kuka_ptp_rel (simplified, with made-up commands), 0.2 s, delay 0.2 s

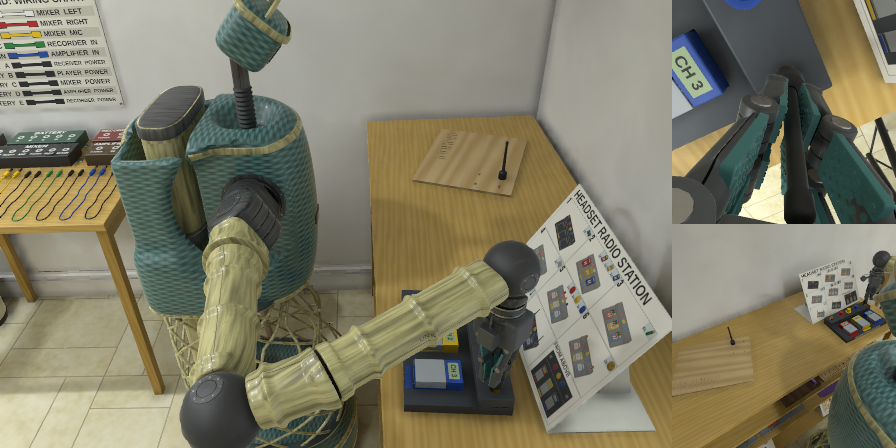R joints 120 84 75 114 -82 -102 163, 578 -529 108, 1 -1 -100, 73 -68 1, 8. Torso joints 512. Base. Camera 388 -1216 901, -9 82 -57, 100 8 -5

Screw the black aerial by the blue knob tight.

PTP_REL {A1 0.38, A2 -0.17, A3 -0.62, A4 -0.42, A5 -0.43, A6 0.47, A7 -20.45}
GRIP(21.6)
